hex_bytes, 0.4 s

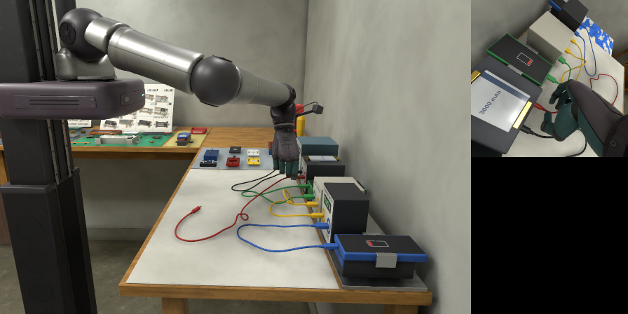R 169 319 941, 10 95 31, -3 31 -95, 9, tips 18 30 107, 18 64 108, 6 44 74, -10 40 66, -22 39 59. Base. Camera 377, 0 27 96, 100 0 0

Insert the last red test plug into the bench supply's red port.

58586065A7EA78065EE79800800800800800800800800800800800800800800800800800800
